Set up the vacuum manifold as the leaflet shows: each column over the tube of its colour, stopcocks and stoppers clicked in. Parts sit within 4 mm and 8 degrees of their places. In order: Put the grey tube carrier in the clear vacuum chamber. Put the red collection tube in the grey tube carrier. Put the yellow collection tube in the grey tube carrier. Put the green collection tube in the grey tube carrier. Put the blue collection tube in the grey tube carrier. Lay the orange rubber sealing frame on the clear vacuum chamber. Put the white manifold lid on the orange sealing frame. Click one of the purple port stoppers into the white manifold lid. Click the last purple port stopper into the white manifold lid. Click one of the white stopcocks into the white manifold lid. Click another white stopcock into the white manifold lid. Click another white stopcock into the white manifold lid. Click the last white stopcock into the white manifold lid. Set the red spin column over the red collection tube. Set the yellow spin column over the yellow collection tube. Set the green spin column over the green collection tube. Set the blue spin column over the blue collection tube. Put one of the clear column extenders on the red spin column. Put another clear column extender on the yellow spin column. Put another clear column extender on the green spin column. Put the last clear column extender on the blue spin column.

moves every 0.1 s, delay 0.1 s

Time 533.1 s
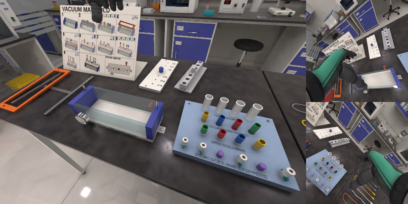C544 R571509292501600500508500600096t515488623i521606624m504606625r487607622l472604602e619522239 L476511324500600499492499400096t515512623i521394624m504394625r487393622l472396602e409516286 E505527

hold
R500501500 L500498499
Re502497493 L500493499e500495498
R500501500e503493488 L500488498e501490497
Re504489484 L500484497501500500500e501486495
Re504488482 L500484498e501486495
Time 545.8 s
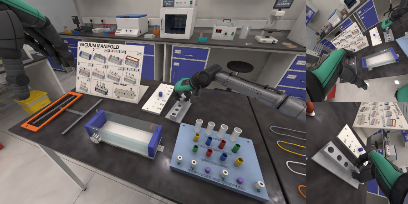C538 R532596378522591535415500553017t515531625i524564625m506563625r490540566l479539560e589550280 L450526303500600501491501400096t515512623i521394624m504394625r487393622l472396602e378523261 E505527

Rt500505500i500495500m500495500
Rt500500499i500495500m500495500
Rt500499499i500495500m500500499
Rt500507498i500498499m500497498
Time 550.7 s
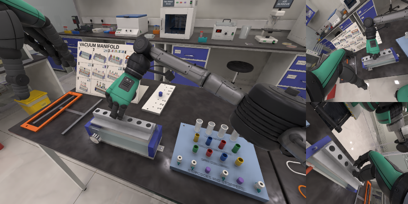C538 R467575330461591514469502405009t515535624i523559625m506558625r490543556l478542551e548542291 L450526303500600501491501400096t515512623i521394624m504394625r487393622l472396602e378523260 E505527

hold
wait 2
Rt499520493i499490497
hold
hold
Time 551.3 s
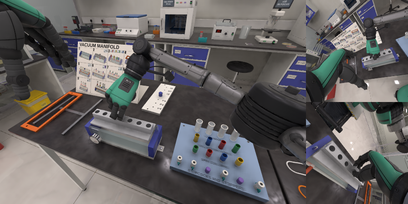C538 R467576330461591514469502405009t515535624i523559625m506558625r490543556l478542551e548541291 L450526303500600501491501400096t515512623i521394624m504394625r487393622l472396602e378523260 E505527

hold
R500501499
R500503499
R500505499
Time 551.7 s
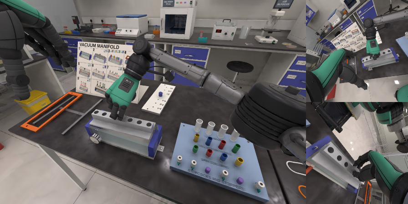C538 R467576330461591514469502405009t514535624i523558625m506558625r490543556l478542551e548541291 L450526303500600501491501400096t515512623i521394624m504394625r487393622l472396602e378523260 E505527

R501506500
R501506500
R501506500
Rt502521492
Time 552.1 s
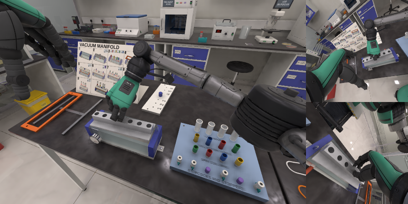C538 R467578330461591515469502405009t514534624i523558625m506558625r490543556l478542551e548543291 L450526303500600501491501400096t515512623i521394624m504394625r487393622l472396602e378523261 E505527

R500505500
hold
R500504500
R501501500
R501498500
R500498500
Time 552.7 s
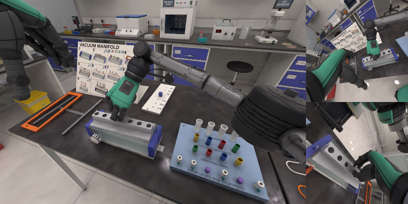C538 R467577330461591515469502405009t514534624i523558625m505558625r490543556l478542551e548543291 L450526303500600501491501400096t515512623i521394624m504394625r487393622l472396602e377523261 E505527

R500498500
hold
hold
R500496499500502500500
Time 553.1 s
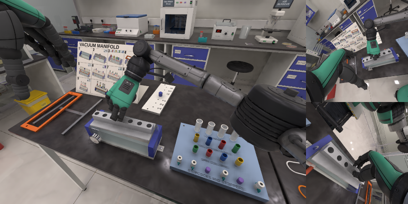C538 R467577330461591514469502405009t514534624i523558625m506558625r490543556l478542551e548542291 L450526303500600501491501400096t515512623i521394624m504394625r487393622l472396602e378523260 E505527

R500494499500505500500
R500494499
hold
hold
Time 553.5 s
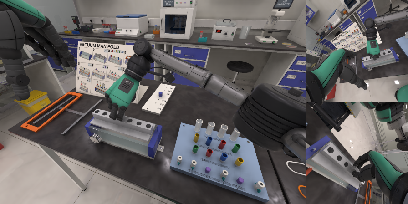C538 R467576330462591516465502406009t514534624i523558625m506558625r490543556l478542551e550542291 L450526303500600501491501400096t515512623i521394624m504394625r487393622l472396602e378523260 E505527

hold
R500500500499500499500
R500501500498501499500
R500503500t502521492
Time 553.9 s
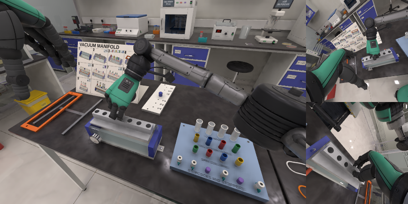C538 R467576330462591516465502406009t514534624i523558625m506558625r490543556l478542551e550542291 L450526303500600501491501400096t515512623i521394624m504394625r487393622l472396602e378523260 E505527

R500505499
R500506499
R501506499
R501504500
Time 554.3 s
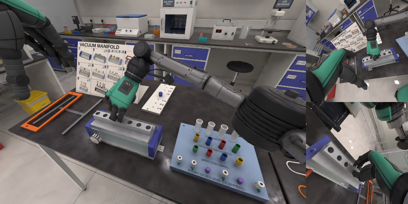C538 R467578330463592515464500407009t515534624i523558625m506558625r490543556l478542551e549543291 L450526303500600501491501400096t515512623i521394624m504394625r487393622l472396602e378523260 E505527

hold
hold
hold
R500508499e501501500
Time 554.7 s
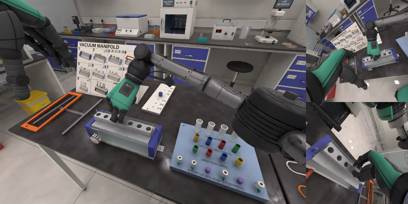C538 R467579330463592515464501407009t515534624i523558625m506558625r490543556l478542551e549544291 L450526303500600501491501400096t515512623i521394624m504394625r487393622l472396602e378523260 E505527

R500518499501499500500e501505500
R500525499e500510500 L500500500
R500525500e500512499
R501521500e500509500
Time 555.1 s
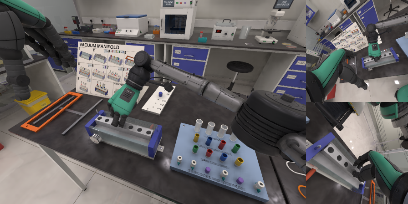C538 R467586330463592515465501406009t515534624i523558625m506558625r490543556l478542551e550546291 L450526303500600501491501400096t515512623i521394624m504394625r487393622l472396602e378523260 E505527

R501515499
R500507499
hold
hold
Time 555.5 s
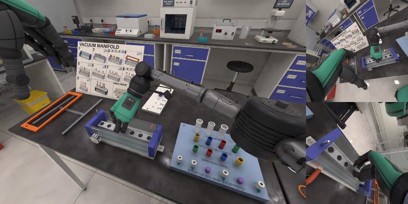C538 R467593330463592515465501406009t515534624i523558625m506558625r490543556l478542551e550549290 L450526303500600501491501400096t515512623i521394624m504394625r487393622l472396602e378523260 E505527

hold
Rt501511497i499495498m500494497
Rt501500500i500499500m500499500
Rt500499500i500501500m500501500
Rt500499500i500502500m500502500
Rt500499500i500502500m500502500
Rt500498500i500503500m500503500
Rt500495500i500505500m500504500r500498503l500499503
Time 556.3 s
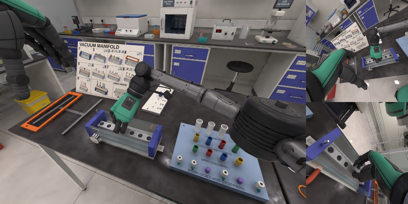C538 R467592330463592515465501406014t515532625i524561626m506561625r490543556l478542551e550549291 L450526303500600501491501400096t515512623i521394624m504394625r487393622l472396602e378523260 E505527

Rt500497500m500504500r500497504
Rr500498507l501498506
R500500499m501504501r500500504l501499503
Rr500500503
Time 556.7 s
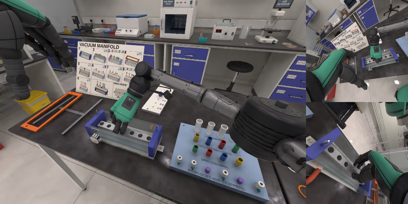C538 R467592330463592515465501406021t515528625i524565626m506563625r490540562l478539555e550549291 L450526303500600501491501400096t515512623i521394624m504394625r487393622l472396602e377523260 E505527

Rm501504501r500500502l500500502
Rm501505501r500500502
Rr500500502
Rr500500502l501500502
R502495498m500506501
R506486496
R507477496
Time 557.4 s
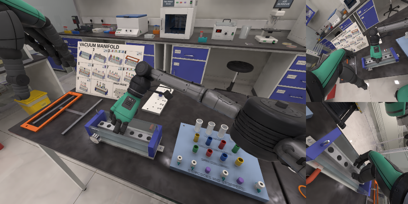C538 R467592330463592515465501406021t515528625i524565626m506564625r490541566l479539559e550549290 L450526303500600501491501400096t515512623i521394624m504394625r487393622l472396602e377523260 E505527

R506471498m500500501
R500472500m500497500
R493476503
R491484503m500498499
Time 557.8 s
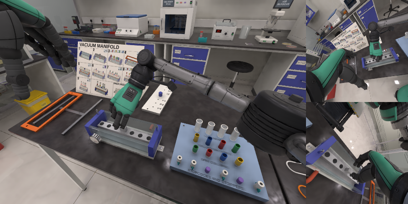C538 R469582329463592515465501406023t515528625i524565626m506568626r490541566l479539559e552545291 L450526303500600501491501400096t515512623i521394624m504394625r487393622l472396602e377523261 E505527

hold
R499498500
hold
hold
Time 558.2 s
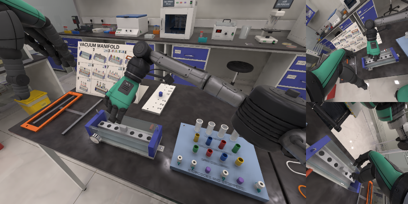C538 R467578330463592515465501406022t515528625i524565626m506566625r490541566l479539559e549543291 L450526303500600501491501400096t515512623i521394624m504394625r487393622l472396602e378523261 E505527

B500502498
B499507493
B499514485
B499521477
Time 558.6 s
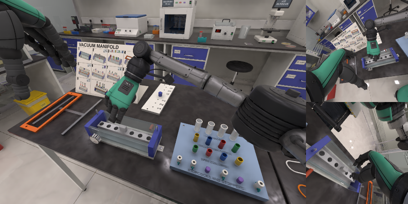C538 R467578330463592515465501406022t515528625i524565626m506566625r490541566l479539559e549543291 L450526303500600501491501400096t515512623i521394624m504394625r487393622l472396602e377523261 E505527

B498529469
B498536462
B498542455
B498547450
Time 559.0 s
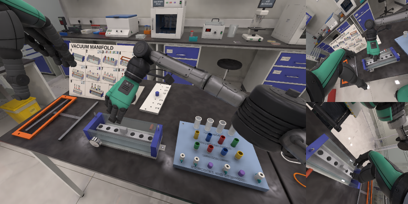C538 R467578330463592515465501406022t515528625i524565626m506566625r490541566l479539559e549543291 L450526303500600501491501400096t515512623i521394624m504394625r487393622l472396602e377523261 E505527

B497552445
B498556441
B498558438
B498560437
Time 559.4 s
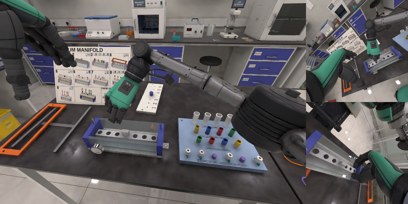C538 R467578330463592515465501406022t515528625i524565626m506566625r490541566l479539559e549543291 L450526303500600501491501400096t515512623i521394624m504394625r487393622l472396602e377523261 E505527

B498560437
B498559437
B498557439
B498554442
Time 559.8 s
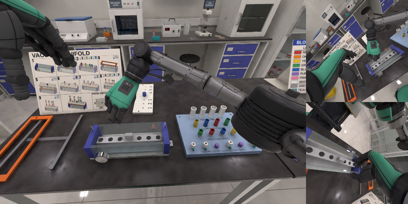C538 R467578330463592515465501406022t515528625i524565626m506566625r490541566l479539559e550543291 L450526303500600501491501400096t515512623i521394624m504394625r487393622l472396602e378523261 E505527

B498550447
B498546452
B498540458
B498534464
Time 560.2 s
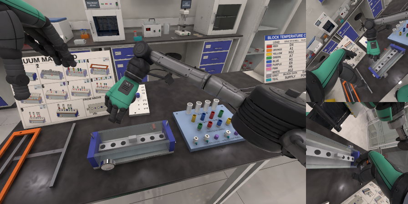C538 R467578330463592515465501406022t515528625i524565626m506566625r490541566l479539559e550543291 L450526303500600501491501400096t515512623i521394624m504394625r487393622l472396602e378523261 E505527

B498526472
B498519480
B499511488
hold
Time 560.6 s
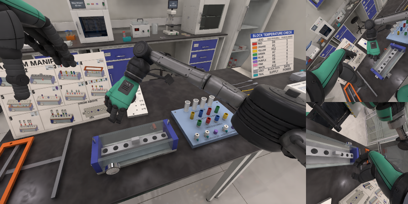C538 R467578330463592515465501406022t515528625i524565626m506566625r490541566l479539559e550543291 L450526303500600501491501400096t515512623i521394624m504394625r487393622l472396602e378523260 E505527

hold
hold
hold
hold
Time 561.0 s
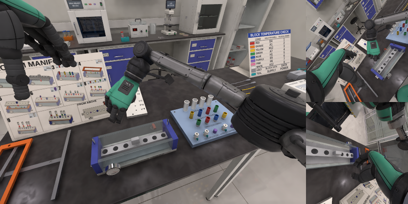C538 R467578330463592515465501406022t515528625i524565626m506566625r490541566l479539559e549543291 L450526303500600501491501400096t515512623i521394624m504394625r487393622l472396602e377523260 E505527

R511500503499507500500 L486500501
R522501507497514500500 L472500502
R529501509496518501500 L458500502
R528501508496518501500 L450500503
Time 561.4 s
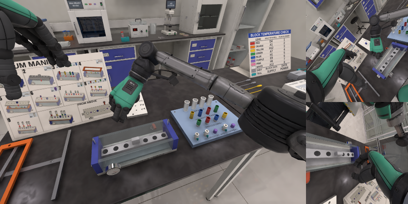C538 R471578331465592517457500410022t515528625i524565626m506566625r490541566l479539559e555544291 L445526303500600501491501400096t515512623i521394624m504394625r487393622l472396602e375525256 E505527

R527502508496518501500 L446500503
R525501507496519501500e532503494 L448500503
R524501507496519501500 L456501503
R524501507496518501500 L466501502
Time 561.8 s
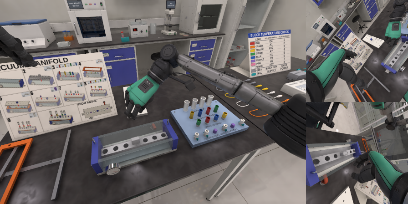C538 R482579335468593520435494424022t515528625i524565626m506566625r490541566l479539559e569547289 L424526305501600501491501400096t515512623i521394624m504394625r487393622l472396602e369531240 E505527

R523502507496518501500 L481500501
R522501508496519500500
R522501507496519500500
R522502507496518501500
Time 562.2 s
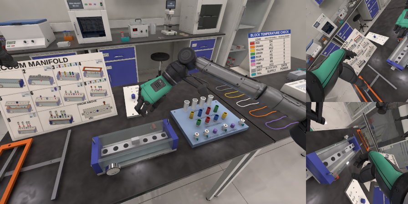C538 R492579338473594523417490444022t515528625i524565626m506566625r490541566l479539559e580548285 L415527306500600500491501400096t515512623i521394624m504394625r487393622l472396602e368533234 E505527

R521501507496518501500e523498488
R521501507497519500500e522495489
R520500506497519500500e521496488
R520502506496518501500e519498488
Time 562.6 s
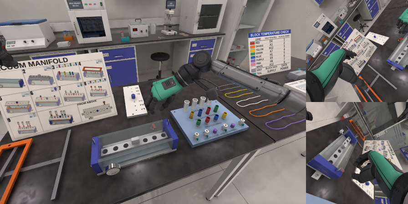C538 R501579341479595524406487469022t515528625i524565626m506566625r490541566l479539559e589547280 L415526306500600501491501400096t515512623i521394624m504394625r487393622l472396602e368533234 E505527

R520501507496518501500
R521501507496519500500
R520501507497519500500
R520501506497518501500
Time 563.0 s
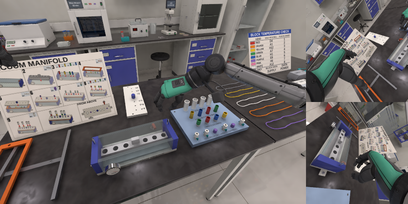C538 R509580343484596523401485495022t515528625i524565626m506566625r490541566l479539559e596546275 L415526305500600501491501400096t515512623i521394624m504394625r487393622l472396602e368533234 E505527

R520501506496518501500
R520501506496519500500
R520501507496519500500
R520502507496519500500
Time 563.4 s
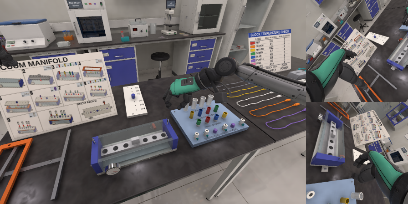C538 R517581346489597521404485522022t515528625i524565626m506566625r490541566l479539559e602545271 L415526305500600501491501400096t515512623i521394624m504394625r487393622l472396602e368533234 E505527

R520502507497518501500e509492491
R521502507497518500500
R521500507497519500500
R520502506496519500500
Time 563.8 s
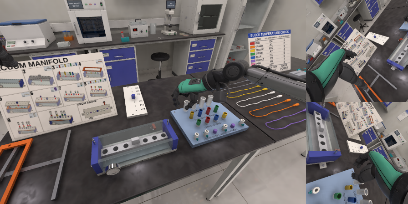C538 R526582349494598518413486547022t515528625i524565626m506566625r490541566l479539559e605543267 L415527306500600501491501400096t515512623i521394624m504394625r487393622l472396602e368533234 E505527

R521502507496519501500
R522502508496518501500
R522502508497518500500
R522502508497519500500
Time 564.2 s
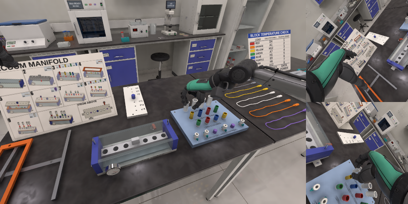C538 R535583351497599513428488569022t515528625i524565626m506566625r490541566l479539559e608541265 L415527306500600501491501400096t515512623i521394624m504394625r487393622l472396602e368533234 E505527

R523503507496519500500
R523503507496519500500
R524504508496519500500
R525504509496518500500e501495499
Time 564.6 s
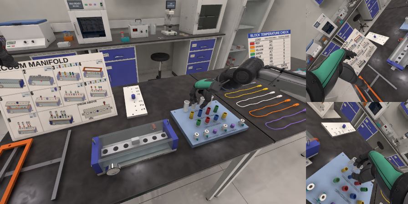C538 R544584354499600508449492586022t515528625i524565626m506566625r490541566l479539559e609541263 L415527306500600501491501400096t515512623i521394624m504394625r487393622l472396602e368533234 E505527

R527505509496518500500
R527506509497518500500
R524510507497517500500
R519512506497514500500
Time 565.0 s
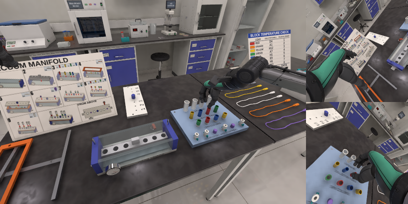C538 R555587358500600503473497596022t515528625i524565626m506566625r490541566l479539559e609540263 L415527306500600501491501400096t515512623i521394624m504394625r487393622l472396602e368533234 E505527

R511509504498509500500
hold
R500501500
hold
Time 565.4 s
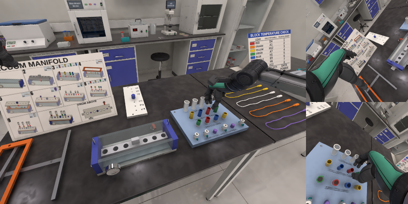C538 R560590360500600500486500599022t515528625i524565626m506566625r490541566l479539559e609541264 L415527306500600501491501400096t515512623i521394624m504394625r487393622l472396602e368533234 E505527

hold
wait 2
L501500500
hold
hold
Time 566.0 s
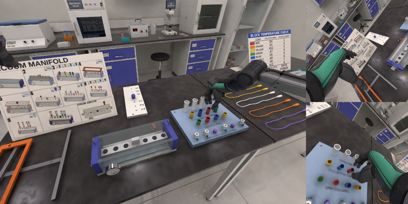C538 R560590360500600500486500599022t515528625i524565626m506566625r490541566l479539559e609541264 L415527306500600501491501400096t515512623i521394624m504394625r487393622l472396602e368533234 E505527

hold
R499501499
R499504499
R499508500
R500511500
R500512500
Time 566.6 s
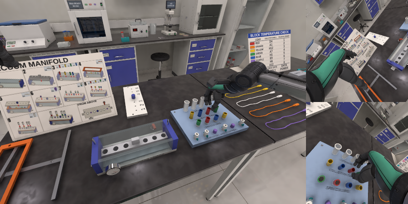C538 R559592359500600500486500599022t515528625i524565626m506566625r490541566l479539559e609541264 L415527306500600501491501400096t515512623i521394624m504394625r487393622l472396602e368533234 E505527

R500511499
R500507500
R500502500
hold
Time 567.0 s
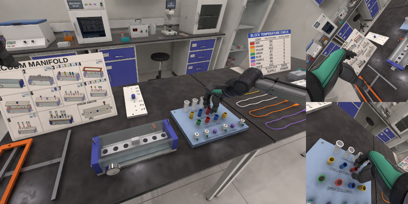C538 R559596359500600500486500599022t515528625i524565626m506566625r490541566l479539559e609543264 L415527306500600501491501400096t515512623i521394624m504394625r487393622l472396602e368533234 E505527

hold
Rt500506500i500494500m500495500
hold
Rt500506500i500494500m500495500
Rt500506500i500494500m500495500
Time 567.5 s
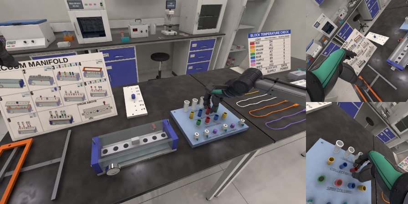C538 R559596359500600500486500599014t515532625i524561626m506562625r490541566l479539559e609543264 L415527306500600501491501400096t515512623i521394624m504394625r487393622l472396602e368533234 E505527

Rt500501499i500499499m500495500
Rm500495500
Rt501507498i499496499m500499499
Rt501511497i499494499r500500497l500500498
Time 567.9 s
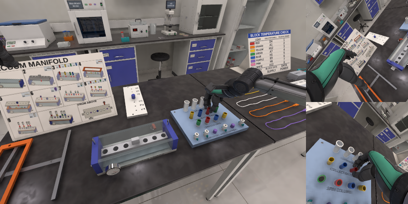C538 R559596359500600500486500599011t515533625i524559625m507557626r490541566l479539559e609543264 L415527306500600501491501400096t515512623i521394624m504394625r487393622l472396602e368533234 E505527

R500496500t501510498
R500489500t500507499m500498499r500500497l500500497
R499480499m500497499r500500497
R498473498t501507498l500501498
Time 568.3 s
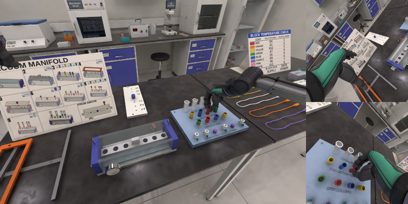C538 R559595359500600500486500599009t515535625i524559626m507559625r490541563l479539558e609542264 L415527306500600501491501400096t515512623i521394624m504394625r487393622l472396602e368533234 E505527

R491467495e500486501
R480460491t502508498r500501498l500501498e498483503
R467460485e495484506
R458465481t502508498e492487509
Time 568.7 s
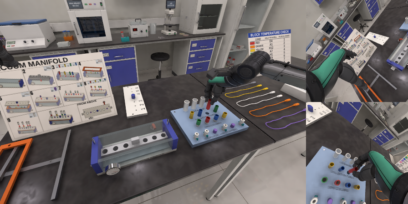C538 R556582357500600500486500599009t514535625i524558626m507559625r490541561l478540555e608537264 L415527306500600500491500400096t515512623i521394624m504394625r487393622l472396602e368533234 E505527

R453474477500500500500t502509497m499496498r500501499e490489511
R451481476i499494498r500501498l500500499e488490512
R449486475e484490515
R447489475500500501500e480491518
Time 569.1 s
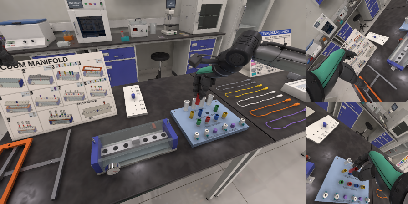C538 R538570349500600500486500599008t515535625i524558626m506558625r490542559l478541554e605532268 L415526306500600501491501400096t515512623i521394624m504394625r487393622l472396602e368533234 E505527

R447494474e478493519 L500501500499500500500
R447496474e475493520 L500500500
R447497474e472493520
R447500474e467493521
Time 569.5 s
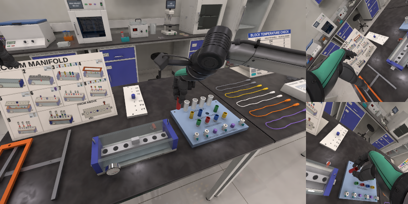C538 R516567338499600500486499599008t515535625i524558626m506558625r490542558l478541553e596529275 L416527306500600500491500400096t515512623i521394624m504394625r487393622l472396602e368533235 E505527

R447501474
R447505474
R447505474500500501500
R447507474e458496515
